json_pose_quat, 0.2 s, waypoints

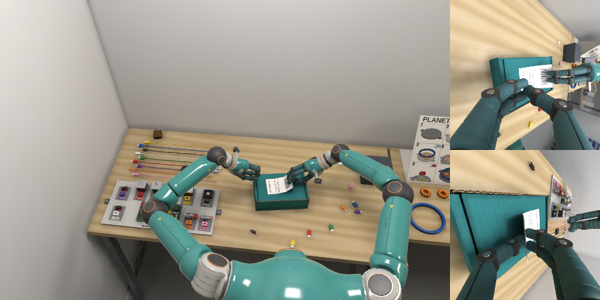R 567 -1 107, -15 74 -66, -10 65 75, 0, tips 0 -6 145, 12 7 146, -12 8 146. L 548 145 150, 26 -61 -75, -1 -77 63, 0, tips 0 6 145, 12 -3 146, -12 -3 146. Base. Camera -396 105 1406, 64 11 -76, 13 -99 -3
{"right": {"position": [0.567, -0.001, 0.107], "rotation": [0.051, 0.076, -0.907, -0.410], "gripper": 0.000, "thumb": [0.000, -0.006, 0.145], "index": [0.012, 0.007, 0.146], "middle": [-0.012, 0.008, 0.146]}, "left": {"position": [0.548, 0.145, 0.150], "rotation": [0.334, 0.934, 0.039, 0.125], "gripper": 0.000, "thumb": [0.000, 0.006, 0.145], "index": [0.012, -0.003, 0.146], "middle": [-0.012, -0.003, 0.146]}, "base": [0.000, 0.000, 0.000]}

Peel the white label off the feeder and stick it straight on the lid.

{"right": {"thumb": [0.000, -0.001, 0.142], "index": [0.012, 0.000, 0.143], "middle": [-0.012, 0.002, 0.144]}, "left": {"position": [0.548, 0.131, 0.144], "rotation": [0.293, 0.949, 0.047, 0.108], "thumb": [0.000, 0.004, 0.144], "index": [0.012, -0.001, 0.146], "middle": [-0.012, -0.002, 0.146]}}
